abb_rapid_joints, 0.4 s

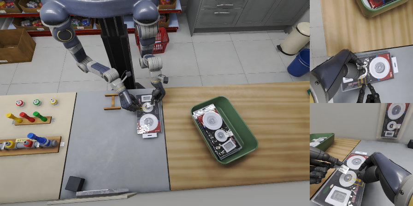R joints 64 -6 -113 107 -17 -51 60, 378 150 59, 12 64 -76, 99 1 17, 0, tips 15 37 124, 16 57 125, 6 44 74, -10 40 66, -22 39 59. L joints 15 -4 -4 136 1 -109 108, 367 233 80, 58 -49 -65, 13 -74 66, 0, tips 15 -39 125, 16 -59 126, 6 -43 74, -10 -40 66, -22 -39 59. Torso joints 597. Base. Camera 809 203 951, -45 4 -89, 5 100 2
T_ROB_R: MoveAbsJ [63.7,-5.7,-113.0,107.4,-17.5,-50.7,60.0], vmax, fine, tool0;
T_ROB_R: g_MoveTo 0.0;
T_ROB_R: Set_thumb [15.0,36.9,124.1];
T_ROB_R: Set_index [16.0,56.8,125.2];
T_ROB_R: Set_middle [6.3,43.6,74.2];
T_ROB_R: Set_ring [-9.8,40.1,65.6];
T_ROB_R: Set_little [-21.6,39.4,59.2];
T_ROB_L: MoveAbsJ [14.9,-3.7,-3.8,135.6,1.1,-108.8,108.0], vmax, fine, tool0;
T_ROB_L: g_MoveTo 0.0;
T_ROB_L: Set_thumb [15.1,-39.3,124.7];
T_ROB_L: Set_index [15.6,-59.5,125.5];
T_ROB_L: Set_middle [6.5,-43.4,74.3];
T_ROB_L: Set_ring [-10.0,-40.1,65.9];
T_ROB_L: Set_little [-21.7,-38.7,59.3];
Set_torso [597.4];
Set_base [0.0,0.0,0.0];

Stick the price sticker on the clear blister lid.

T_ROB_R: MoveAbsJ [62.8,5.9,-115.1,112.8,-12.3,-52.8,66.5], vmax, fine, tool0;
T_ROB_R: Set_thumb [15.2,37.0,124.1];
T_ROB_R: Set_index [15.7,57.1,125.2];
T_ROB_R: Set_middle [6.3,43.5,74.3];
T_ROB_R: Set_ring [-9.8,40.1,65.8];
T_ROB_R: Set_little [-21.4,39.5,59.2];
T_ROB_L: MoveAbsJ [14.9,-3.7,-3.8,135.9,1.0,-108.9,108.1], vmax, fine, tool0;
T_ROB_L: g_MoveTo 0.6;
T_ROB_L: Set_thumb [15.2,-45.6,122.7];
T_ROB_L: Set_index [16.6,-52.6,123.5];
T_ROB_L: Set_middle [6.5,-43.4,71.3];
T_ROB_L: Set_ring [-10.0,-40.1,62.9];
T_ROB_L: Set_little [-20.7,-39.7,56.3];
Set_base [0.0,-0.1,0.0];
